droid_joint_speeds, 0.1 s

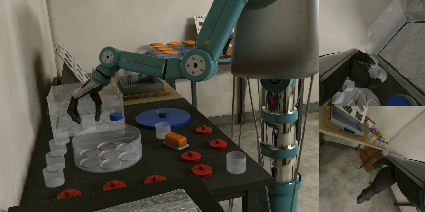R joints -22 44 23 112 49 -59 0, 357 -466 941, 0 0 -100, 100 0 0, 96, tips 15 -12 123, 21 106 124, 4 106 125. L joints 17 15 9 83 -5 -67 29, 503 437 876, 0 1 -100, -79 -61 0, 43, tips 15 -16 124, 24 -74 125, 6 -74 125. Torso joints 425. Base. Camera -342 1220 1262, 55 -78 -31, -83 -56 -6

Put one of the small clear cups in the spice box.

[-0.01, 0.00, 0.01, 0.01, 0.00, 0.00, 0.00, 0.00, 0.000, 0.000, 0.000, 0.000, 0.000, 0.000, 0.000, 0.000, 0.000, -0.48, 0.44, 0.31, 0.79, 0.99, -0.32, -0.76, 0.70, 0.000, 0.000, 0.000, 0.000, 0.000, 0.000, 0.000, 0.000, 0.000, 0.000, 0.000, 0.000, 0.00]
